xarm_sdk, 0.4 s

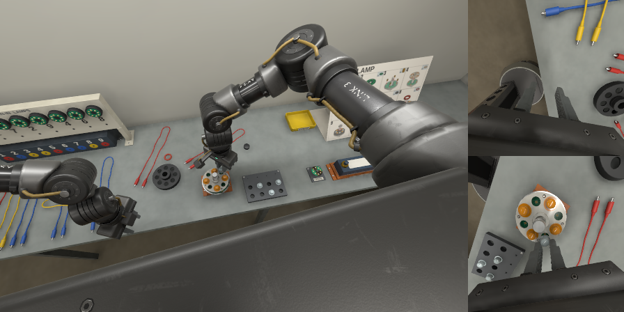R 453 -61 877, 0 0 -100, 76 65 0, 16. L 329 270 872, 0 0 -100, 89 -45 0, 38. Base. Head -15 60. Camera 115 -17 1544, 48 -13 -87, -26 -97 0
right.set_servo_cartesian([452.9, -60.9, 876.5, -180.0, 0.0, 130.5])
right.set_gripper_position(122)
left.set_servo_cartesian([328.5, 269.9, 872.5, -179.9, 0.1, 63.3])
left.set_gripper_position(296)
base.move(0.0, 0.0, 0.0)
head.move(-15.0, 59.9)

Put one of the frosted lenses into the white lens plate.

right.set_servo_cartesian([453.1, -61.0, 858.5, -180.1, 0.0, 130.5])
right.set_gripper_position(92)
left.set_servo_cartesian([328.4, 269.9, 872.4, -179.9, 0.1, 63.3])
base.move(0.2, 0.0, 0.0)
